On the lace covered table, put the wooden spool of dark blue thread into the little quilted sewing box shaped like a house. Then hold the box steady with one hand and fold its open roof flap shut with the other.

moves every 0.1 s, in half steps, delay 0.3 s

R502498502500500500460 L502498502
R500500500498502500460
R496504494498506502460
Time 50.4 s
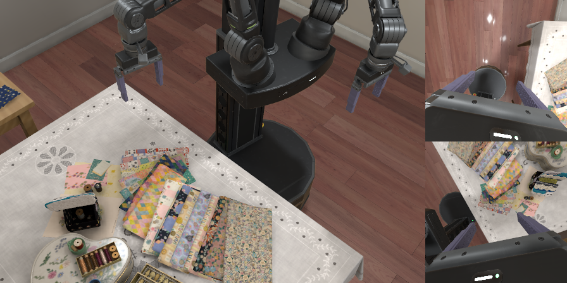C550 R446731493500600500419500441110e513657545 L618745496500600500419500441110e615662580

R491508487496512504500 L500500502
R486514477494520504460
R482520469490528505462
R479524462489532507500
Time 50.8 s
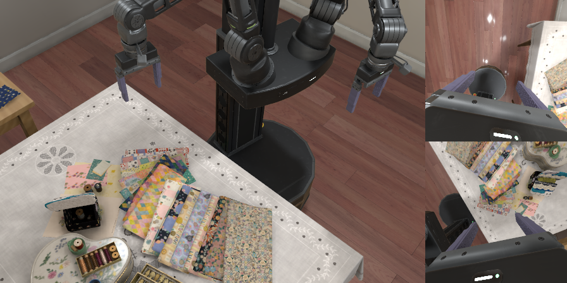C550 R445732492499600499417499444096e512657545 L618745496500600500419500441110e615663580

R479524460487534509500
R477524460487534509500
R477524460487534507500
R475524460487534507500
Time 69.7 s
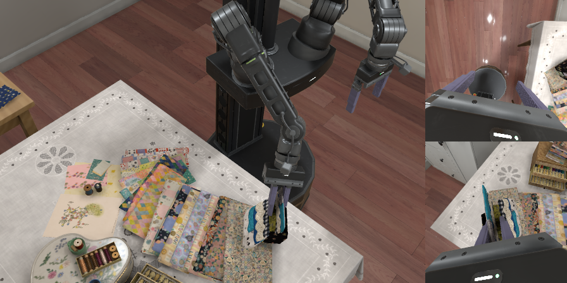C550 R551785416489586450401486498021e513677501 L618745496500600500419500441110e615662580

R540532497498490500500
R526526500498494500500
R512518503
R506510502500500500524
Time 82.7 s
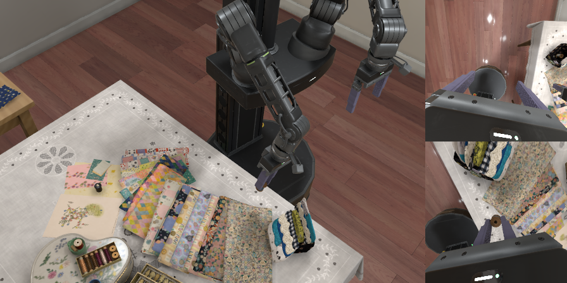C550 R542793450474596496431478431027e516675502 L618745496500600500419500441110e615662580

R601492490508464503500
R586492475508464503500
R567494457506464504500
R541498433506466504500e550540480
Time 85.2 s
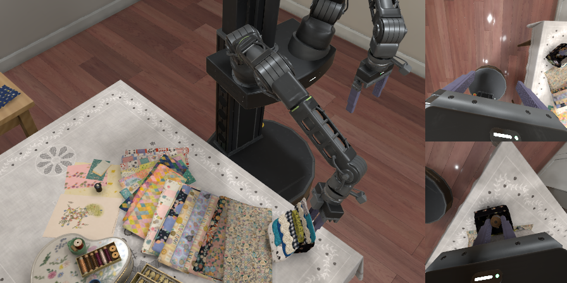C550 R572804415471595488515492401027e543705483 L618745496500600500419500441110e615662580

R494524500
R496514502500498500506
R498504502
hold
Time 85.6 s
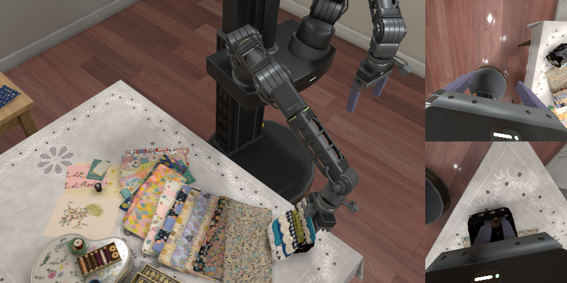C550 R570812414471595488514492401027e543709481 L618745496500600500419500441110e615662580

hold
hold
hold
hold
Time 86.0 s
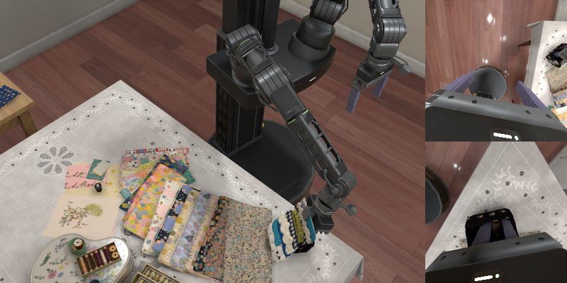C550 R569815413471595488515492402033e543710481 L618745496500600500419500441110e615662580

hold
R500498504
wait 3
R502490504 L496502494496500502460
R506478504 L490508479494502502460
R512462507 L483514463490504503460
R515450509 L474520444484506505500
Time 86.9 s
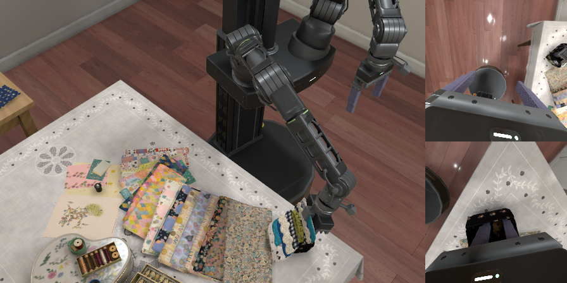C550 R569815413471595488515492402033e543710481 L618745496500600500419500441110e615662580

R517438509500500498500 L467528427477506506460
R519430510500502496540 L462532417473506508460
R521424508503502492540 L459532411471508508460
R521420508505502486540 L459532409471508508463
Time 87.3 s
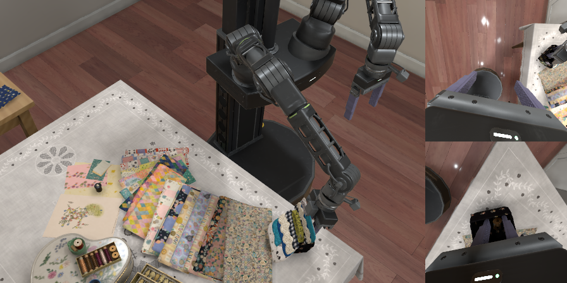C550 R571808414471595488515492402033e543706482 L614749488498600492417494444097e615664576

R518416505508504481540 L459532409471508510500
R512416503510504477540 L459532409471508510500
R498422502510504475540 L459532409471508508500
R480434500510502473540 L457530408471508508500
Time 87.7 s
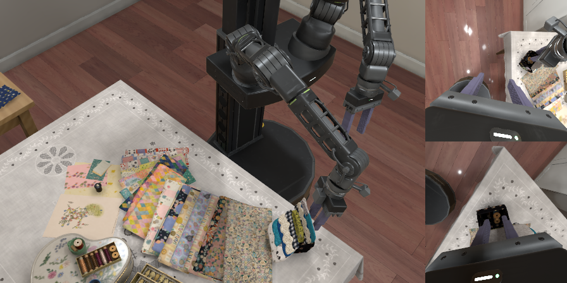C550 R576789416479597490513493401039e539696486 L604757466490596472415477452057e613670566

R458454497510502473540 L459530409471508510500
R442476496508500473540 L459530411471508510500
R440500495506500472500e423500504 L456528414471508510500
R446518498504500472500 L454524420471508508500
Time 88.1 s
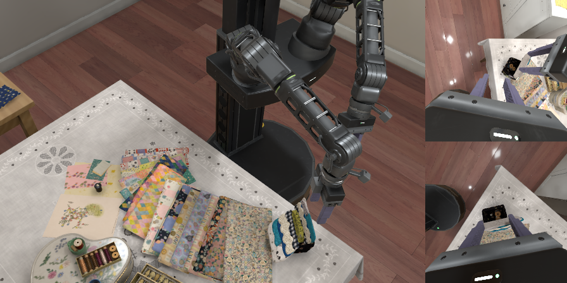C550 R575775416496600497510497401070e531692487 L596764448483589457414465462042e613677558

R460538499504500472500 L451522430471508508500
R478552502502500474500 L444516442473508510500
R492556503502500478500 L445514456475508508500
R502548504501500484500 L448514470479506506500
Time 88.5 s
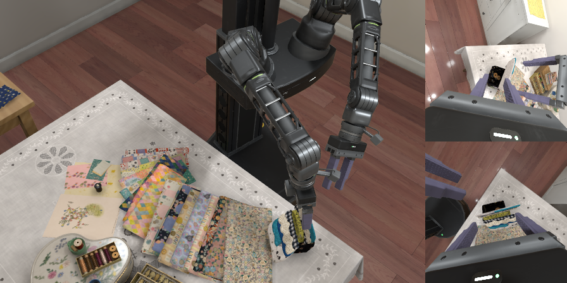C550 R563775414517599502510500401106e516691489 L586770429475577442415454475042e614689548

R506536504 L455518483486504505500
R508522503500500498500 L467520491492502503500
R504510502 L476520496
L484516499496500500500
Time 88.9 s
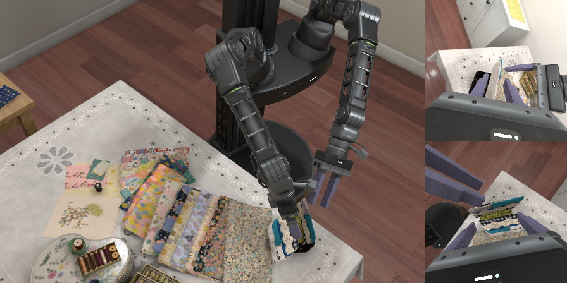C550 R560787414533594503510500401110e507697487 L573775418466564431417445490042e614700541

L492508503498500500500
L498500504
hold
hold
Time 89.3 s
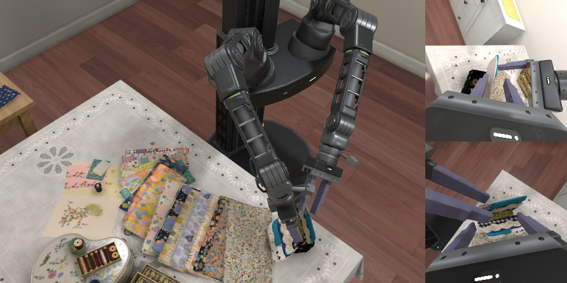C550 R561790414534594503510500401110e508698486 L568780416466562429417444492042e613703540

hold
hold
L500496504
L502494506
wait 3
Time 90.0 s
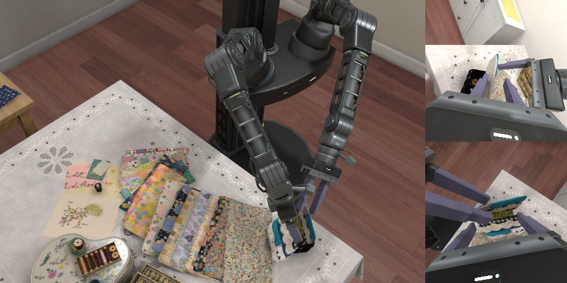C550 R561790414534594503510500401110e508698486 L568779417465562429417444492042e613703540

R502502504 L500498502
R504506504
R506510502
R506514502
R508518505
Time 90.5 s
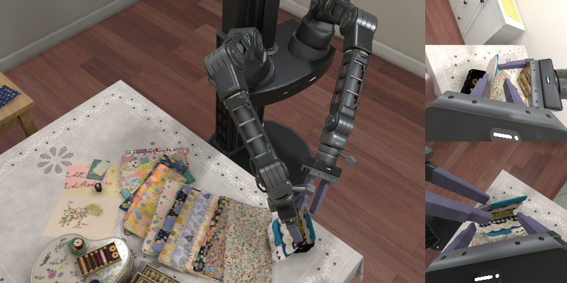C550 R561790414534594503510500401110e508698486 L568779417466562429417444492042e613703540

R508518505
R506514502
R504510502
R504504502
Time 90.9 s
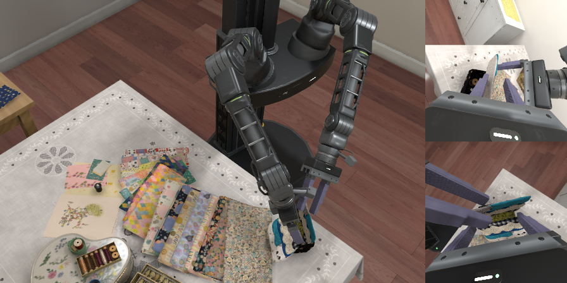C550 R563794414534594503510500401110e508699485 L568779417466562429417444492042e613703540

hold
hold
R500498504500500500497
hold
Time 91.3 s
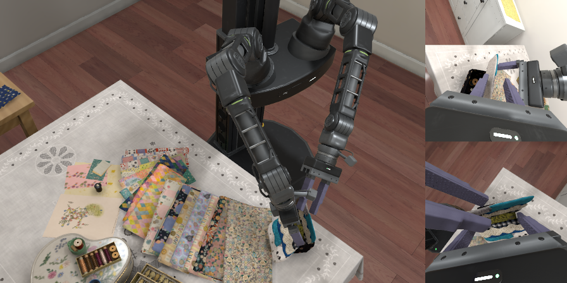C550 R563796414534594503510500401110e509701485 L568779417466562429417444492042e613703540

hold
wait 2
R502498502500500500497
hold
R500498502500500500497
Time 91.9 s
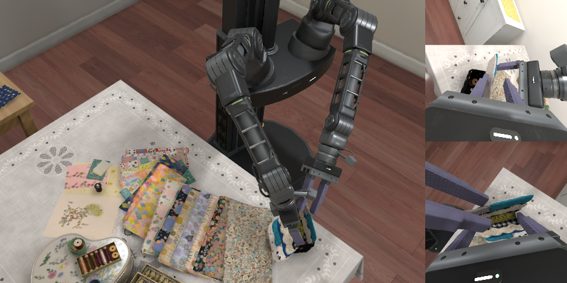C550 R563796414534594503510500401107e509701485 L568779417466562429417444492042e613703540

hold
hold
R500498502500500500496
R500498502500500500509
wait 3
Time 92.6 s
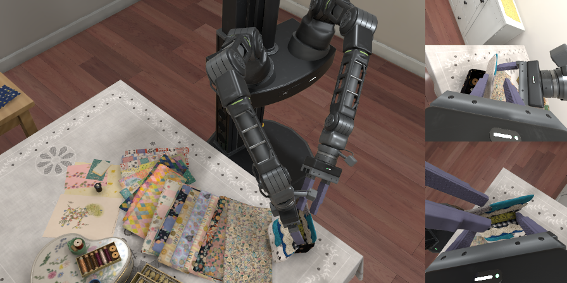C550 R563796414534594504510500401103e509701485 L568779417466562429417444492042e613703540

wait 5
L506500504500500502500
L514502505500500506500
L526504506499500510500
L534508507497500514500
L536514507497500518500
L536520507498500520500
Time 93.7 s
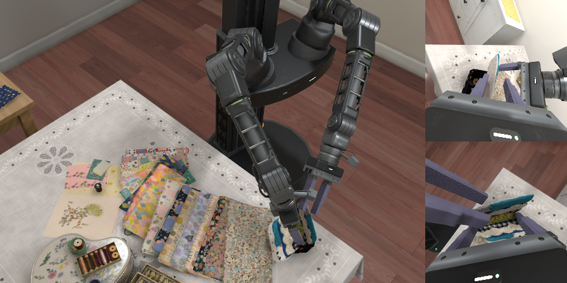C550 R563796414534594504510500401103e509701485 L570780417464561429419442492042e615704540

L532528506498500520500
L528532504496500520500
L520536504496502520500
L514538505496502520500
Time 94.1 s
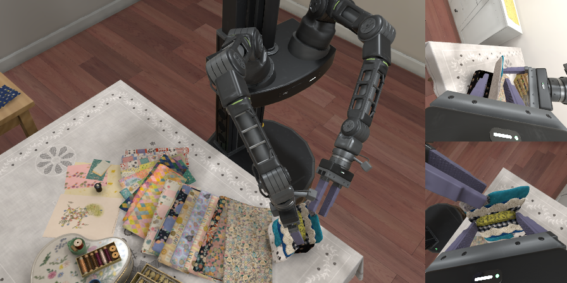C550 R563796414534594504510500401103e509701485 L578784418457555428427432492042e629711541

L508538505497500518500
L504536502497500516500
L498534502499500516500
L496532504499500514500
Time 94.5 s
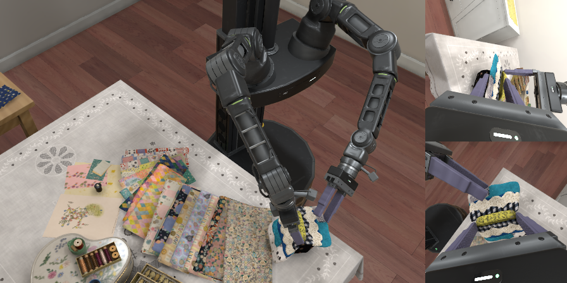C550 R563796414534594504510500401103e509701485 L582793418449546428438422494042e640727542

L496530504497500512500
L498526502497500510500
L500520502
L502514504500500502500
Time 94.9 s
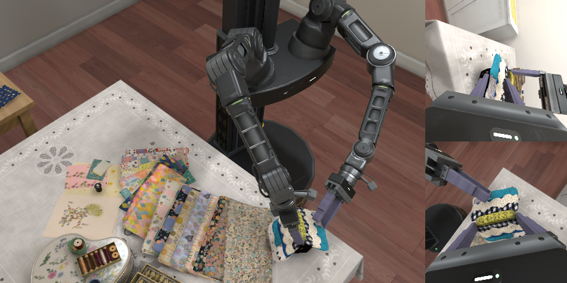C550 R563796414534594504510500401103e509701485 L582800418444540427447416495042e642741544

L502506502
hold
hold
hold
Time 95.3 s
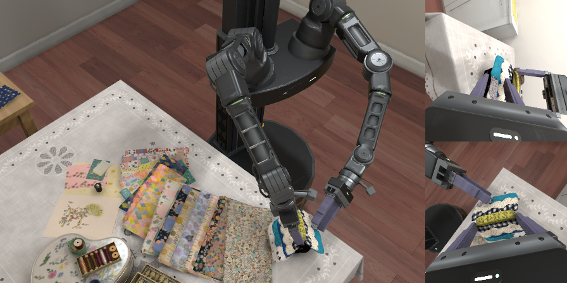C550 R563796414534594504510500401103e509701485 L582805418443537427450414495042e641748544

R502498504500500500510 L500498504
hold
hold
R500498502
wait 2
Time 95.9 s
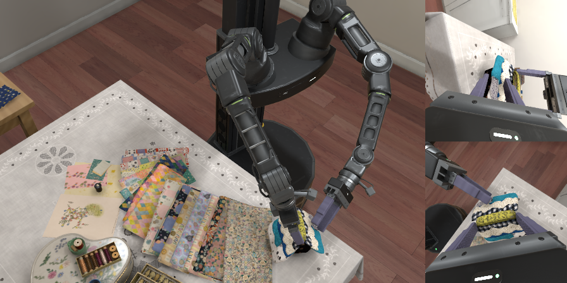C550 R563796414534594503510500401106e509701485 L582805418443537427450414495042e641749544

hold
R498490502 L504496504
R496482502 L510496507
R492470501500502500500 L517492509
R490464503500506500494 L523486514
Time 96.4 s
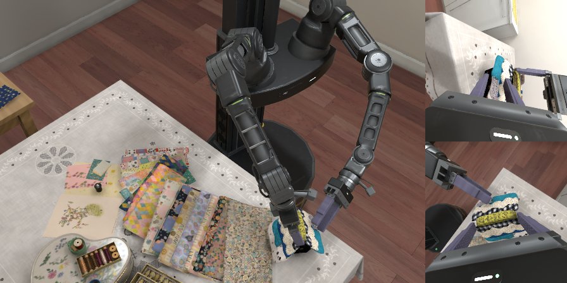C550 R563796414534594504510500401110e509701485 L582805418443537427450414495042e641749544

R494470502498514500500 L532478523500500496500
R500480502498524498500 L540470529501500492500
R504488502498530498500 L543460535501500490500
R506492502498534498494 L545454542501500488500
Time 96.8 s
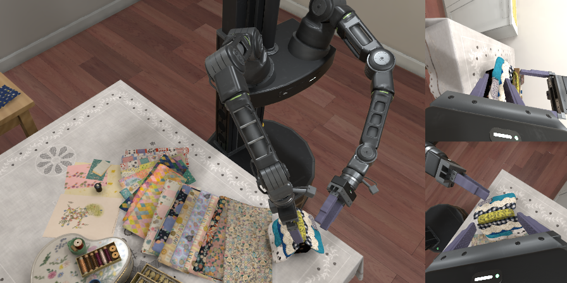C550 R561790414534594502507500400110e507696487 L586803420443538427450414495042e647746547

R508494501498536498500 L547450546503500486500
R508494501498536498494 L545450546503500486500
R510494501498536498500 L545450546501500486500
R508496503498536498494 L545450546501500486500
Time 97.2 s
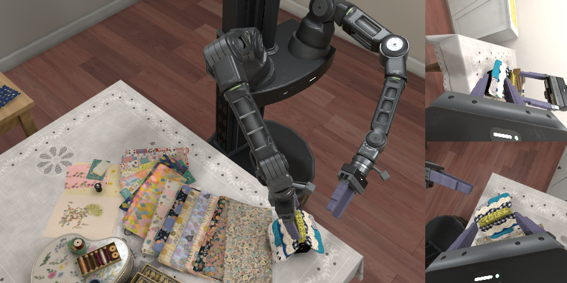C550 R562788414535593493483499401098e507690491 L596795428447543427442418494042e657730553

R508496503498536498500 L545450544501500486500
R506494502498536498494 L541454541503500486500
R506494502498536498500 L533460535503500488500
R506496502498536498494 L524468526501502492500
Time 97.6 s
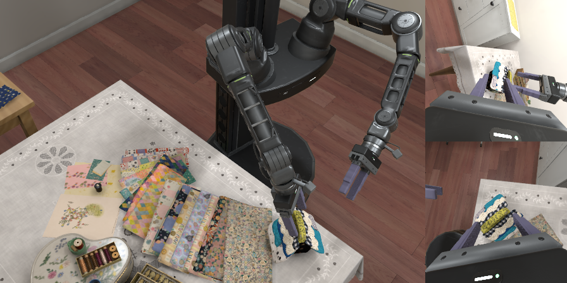C550 R564788414533593484460498409086e508686493 L604785436451548427435424493042e662717560

R508496501498536498500 L513482515500502496500
R508494501498536498494 L506492506
R506494502498536500500
R506496504498536500494
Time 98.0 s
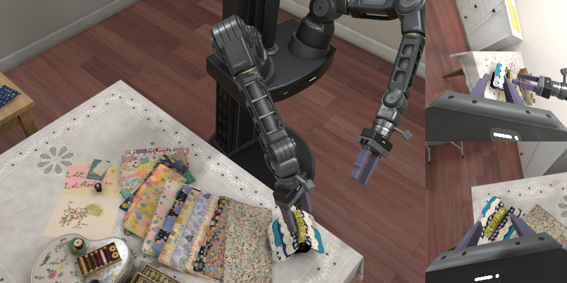C550 R565787414529592474436498423074e512681497 L612777444456553428429430492042e663704567

R504498502498536498500
R502500502498536498494
R500502502498536498500
R500504502498536498494
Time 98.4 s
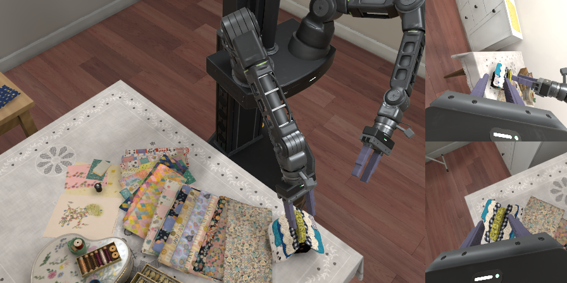C550 R567787414521591465416498446062e520676500 L613776444456554428428431492042e663703567

R498506500498536500500
R496508502498534500494
R498514502498528498500
R498520502498518500500e525510494
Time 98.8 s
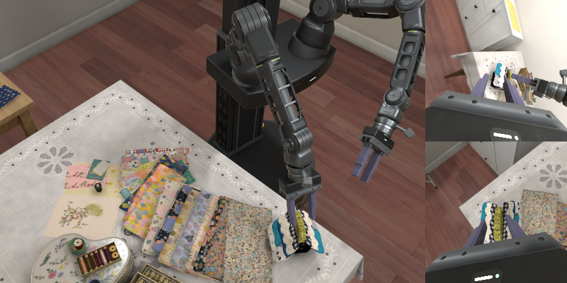C550 R567787413513590460405500468050e526675501 L612776444456554428428431492042e663703567

R498524502498508500500
R498522502500504500500
R500512502 L500498502
hold
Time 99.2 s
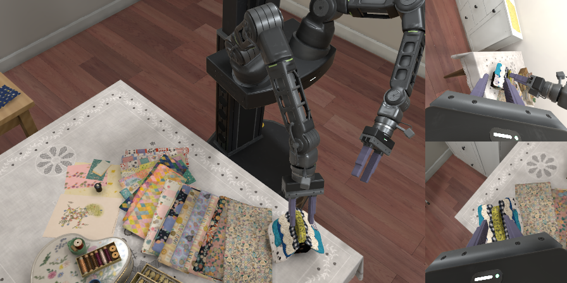C550 R566791413505590457401500488044e534675501 L613776444456554428428431492042e663703567

hold
R500498504500500500494
hold
hold
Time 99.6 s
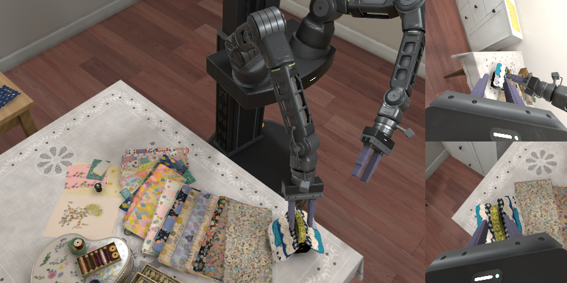C550 R566794413504590457401500490044e535677500 L613776444456554428428431492042e663703567

R500498502498500500494
R500498502498500500494
R500498502500500500494
R500498502500500500494
R500498502500500500494
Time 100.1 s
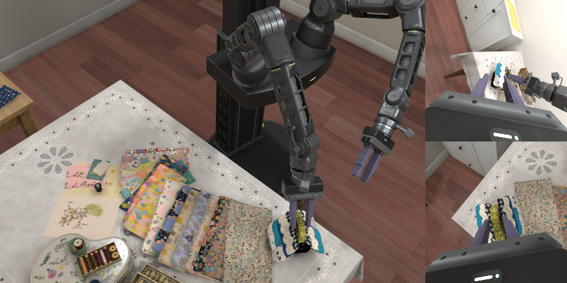C550 R566794413504590456401500490035e536677500 L613776444456554428428431492042e663703567

R500498502500500500494
R500498502500500500494
hold
R500498502500500500494
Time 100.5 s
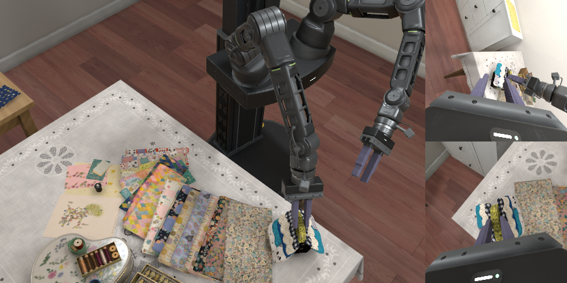C550 R566794413504590456401500490023e536677500 L613776444456554428428431492042e663703567

R500498502500500500494
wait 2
R500494502
R500488502
R500478502
R500474502
R500474504
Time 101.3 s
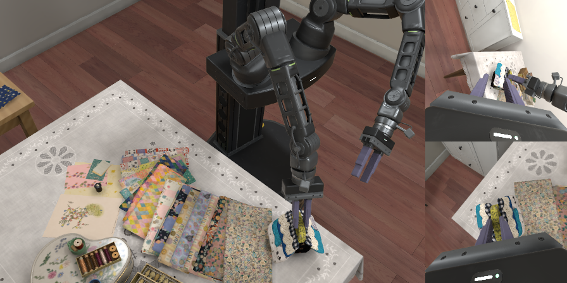C550 R566793413504590457401500490020e535676501 L613776444456554428428431492042e663703567

R500476502
R500484502
hold
hold
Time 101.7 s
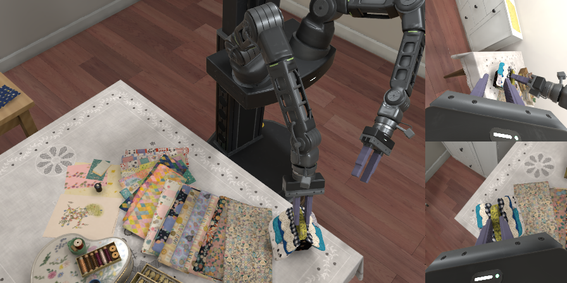C550 R566789413504590457401500490020e534675502 L613776444456554428428431492042e663703567

R494494502
R484490503500502500500
R472486504500504500500
R460482503500506500500
R446478504500510500500
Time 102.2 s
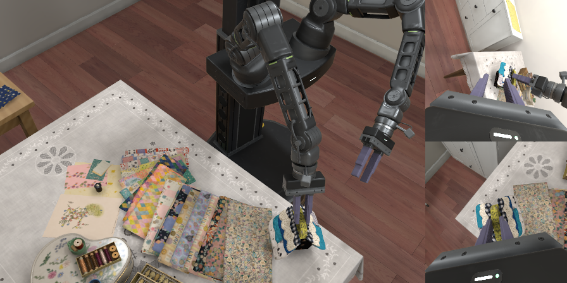C550 R566788413504590457401500490020e533674503 L613776444456554428428431492042e663703567

R431478505500514500500
R419484506500518500500
R411488507500522500500
R403492511500524500500
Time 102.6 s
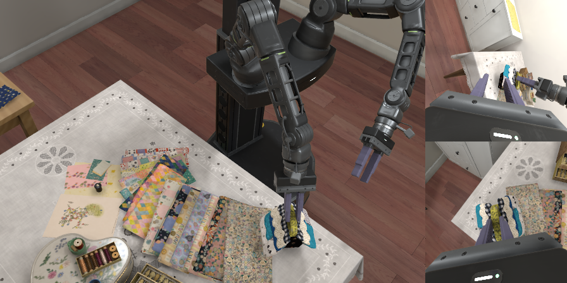C550 R557784413502590456400500494020e528672505 L613776444456554428428431492042e663703567

R399494510500524500500
R397496512500526502500
R399496512500526502500
R399494512500526500500
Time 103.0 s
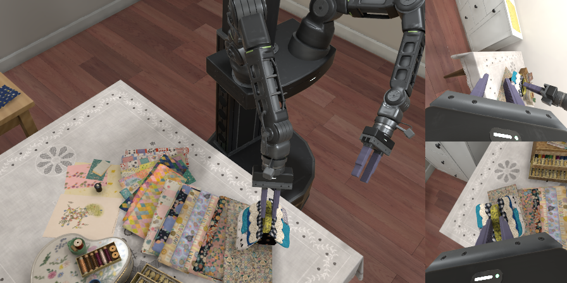C550 R538782415496590457401500510020e522669509 L613776444456554428428431492042e663703567

R397494510500526500500
R399494510498526502500
R399496512498524502500
R400496516500524500500
